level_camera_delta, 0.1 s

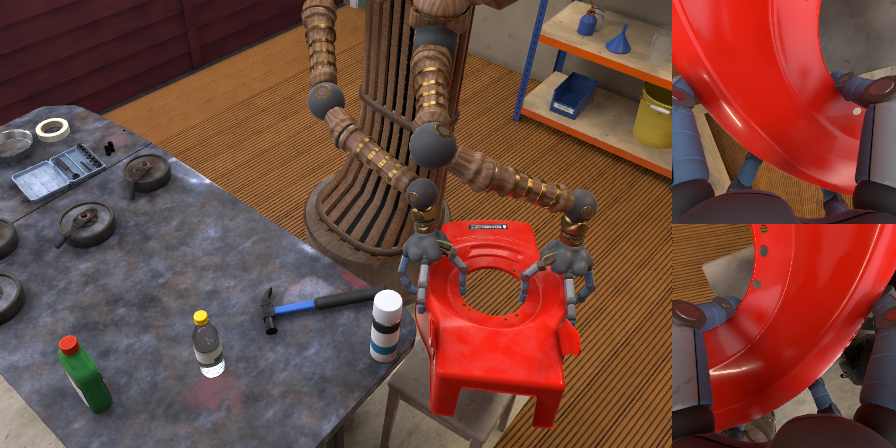R 268 1384 1130, 14 91 -39, -96 22 17, 109, tips 0 -83 180, 110 15 173, -2 45 178, -103 25 173. L 597 1357 1073, -3 96 -29, -99 1 16, 105, tips 0 86 180, 104 -20 175, -2 -39 175, -100 -17 177. Camera 2064, 0 71 71, 100 0 0

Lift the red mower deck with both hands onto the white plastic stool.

R515504499496501500485t500529499i449485509m502458477r572475497 L490512501497503501485t500468499i453519508m502531484r561517500
